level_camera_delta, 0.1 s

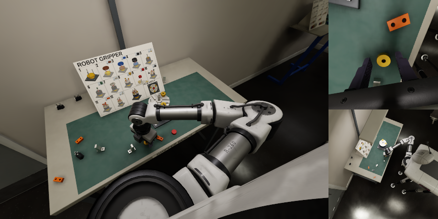R -87 598 286, 0 100 0, 82 0 -57, 46. Base. Head -21 51. Camera 1471, 0 78 63, 100 0 0

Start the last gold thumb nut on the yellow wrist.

R500500500500500500460 B500500500
